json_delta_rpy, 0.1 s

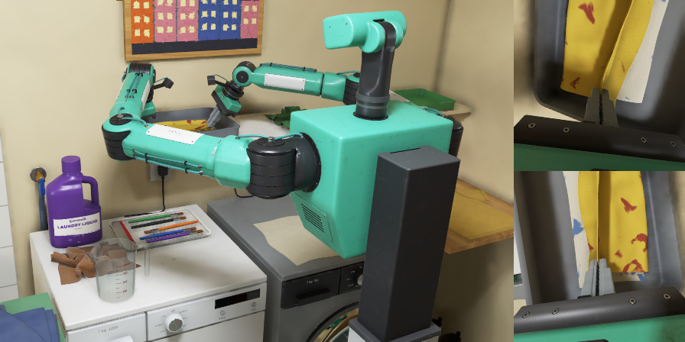R 788 62 358, 34 40 -85, 93 0 37, 2. L 820 281 361, 38 -17 -91, -92 2 -39, 2. Base. Camera -997 898 991, 80 -46 -38, -48 -88 5

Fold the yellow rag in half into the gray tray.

{"right": {"position": {"x": -0.6, "y": 0.4, "z": 0.1}, "grip": 0.15}, "left": {"position": {"x": -3.6, "y": 0.0, "z": 0.1}, "grip": 0.11}}
